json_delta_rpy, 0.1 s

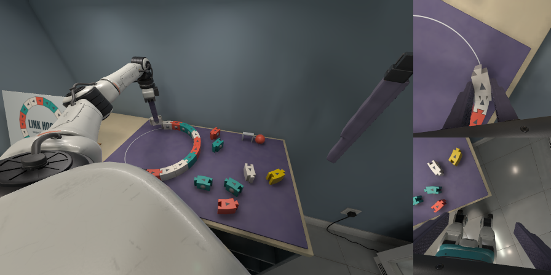R 371 -42 336, 0 0 -100, 0 -100 0, 128. L 380 718 89, 0 0 -100, 41 91 0, 32. Base. Head 46 40. Camera 129 61 488, 53 55 -64, 72 -70 0

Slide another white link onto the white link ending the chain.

{"left": {"position": {"x": 0.2, "y": -0.2, "z": -7.1}, "grip": 0.16}}
